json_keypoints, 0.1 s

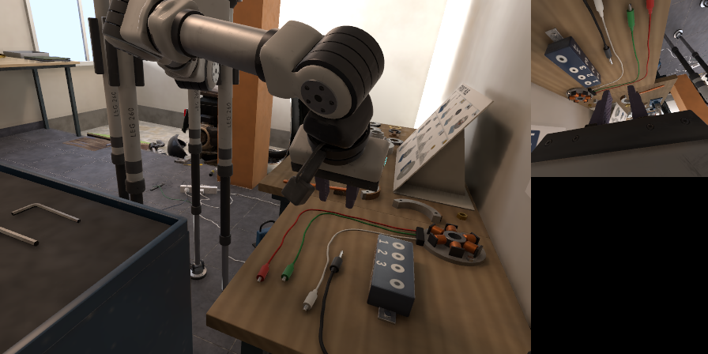R 803 -12 147, -30 49 -82, -86 -51 1, 29. Base. Camera 1088 -351 356, -74 53 -40, 56 83 7
{"arm": {"points": [839.2, -70.4, 244.8, 824.4, 0.9, 146.3, 781.9, -24.1, 146.9]}, "base": [0.0, 0.0, 0.000]}

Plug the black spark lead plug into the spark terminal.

{"arm": {"points": [843.1, -71.8, 221.2, 829.7, -0.8, 122.3, 786.8, -25.1, 123.0]}, "base": [-0.1, 0.0, 0.000]}
